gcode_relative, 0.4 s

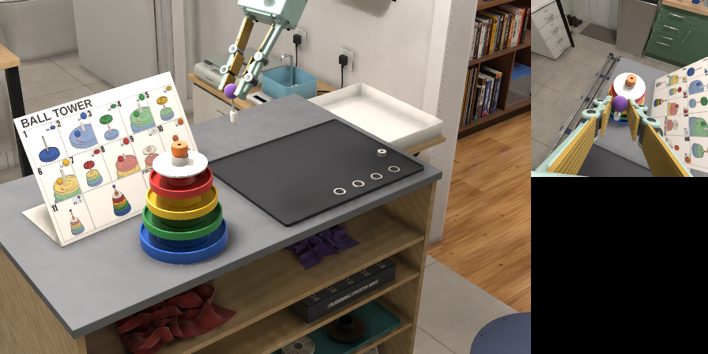R 915 212 1200, 35 54 -76, 84 -55 0, 31. Base. Camera 731 1785 1888, 6 -86 -50, -100 -8 1

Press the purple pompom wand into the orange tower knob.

G91 G1 X68.3 Y63.5 Z5.4 A2.7 B-1.7 C1.3 S0.1
